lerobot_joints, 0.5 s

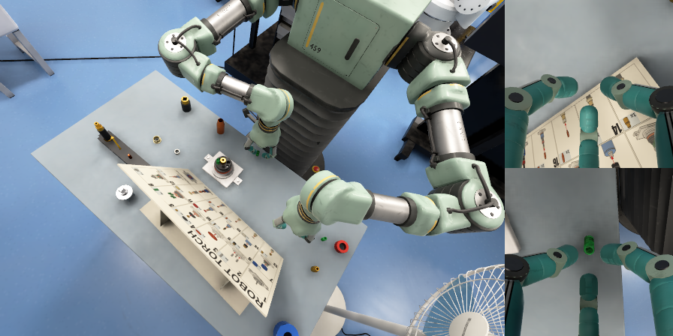R joints 76 16 -95 121 -141 109 109, 345 -13 47, 0 0 -100, -78 63 0, 25, tips 0 -20 146, 18 10 147, -18 10 146. L joints 83 39 -82 99 -133 115 97, 513 205 130, 0 0 -100, 24 97 0, 24, tips 0 21 146, 17 -10 146, -17 -10 146. Torso joints 320. Base. Camera 723 143 744, -40 -17 -90, -62 78 12
{"right_j1.pos": 75.8, "right_j2.pos": 16.1, "right_j3.pos": -94.6, "right_j4.pos": 121.0, "right_j5.pos": -141.3, "right_j6.pos": 109.3, "right_j7.pos": 109.2, "right_grip.pos": 17, "right_thumb_x.pos": 0.0, "right_thumb_y.pos": -19.9, "right_thumb_z.pos": 146.3, "right_index_x.pos": 18.2, "right_index_y.pos": 10.1, "right_index_z.pos": 146.8, "right_middle_x.pos": -17.5, "right_middle_y.pos": 9.9, "right_middle_z.pos": 146.4, "left_j1.pos": 83.0, "left_j2.pos": 39.4, "left_j3.pos": -82.3, "left_j4.pos": 98.9, "left_j5.pos": -133.3, "left_j6.pos": 115.2, "left_j7.pos": 96.6, "left_grip.pos": 17, "left_thumb_x.pos": 0.0, "left_thumb_y.pos": 20.5, "left_thumb_z.pos": 146.3, "left_index_x.pos": 17.2, "left_index_y.pos": -10.2, "left_index_z.pos": 146.4, "left_middle_x.pos": -17.4, "left_middle_y.pos": -10.0, "left_middle_z.pos": 146.2, "t1.pos": 320.3, "forward.pos": 0.0, "left.pos": 0.0, "turn_left.pos": 0.0}

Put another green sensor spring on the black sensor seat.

{"right_j1.pos": 73.8, "right_j2.pos": 16.2, "right_j3.pos": -96.1, "right_j4.pos": 120.1, "right_j5.pos": -143.4, "right_j6.pos": 107.8, "right_j7.pos": 109.4, "right_grip.pos": 17, "right_thumb_x.pos": 0.0, "right_thumb_y.pos": -20.1, "right_thumb_z.pos": 146.4, "right_index_x.pos": 18.1, "right_index_y.pos": 9.4, "right_index_z.pos": 146.4, "right_middle_x.pos": -17.6, "right_middle_y.pos": 9.5, "right_middle_z.pos": 146.4, "left_j1.pos": 83.0, "left_j2.pos": 39.4, "left_j3.pos": -82.3, "left_j4.pos": 98.9, "left_j5.pos": -133.3, "left_j6.pos": 115.2, "left_j7.pos": 96.6, "left_grip.pos": 17, "left_thumb_x.pos": 0.0, "left_thumb_y.pos": 20.6, "left_thumb_z.pos": 146.3, "left_index_x.pos": 17.1, "left_index_y.pos": -10.0, "left_index_z.pos": 146.6, "left_middle_x.pos": -17.1, "left_middle_y.pos": -10.5, "left_middle_z.pos": 146.4, "t1.pos": 320.2, "forward.pos": 0.0, "left.pos": -0.1, "turn_left.pos": 0.0}
